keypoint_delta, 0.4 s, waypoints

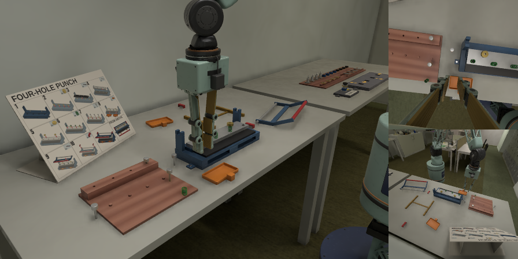R 24 374 796, 1 100 2, 71 -2 71, 29. Base. Camera 486, 0 39 92, 100 0 0

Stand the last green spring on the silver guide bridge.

R454523407498500495497501495
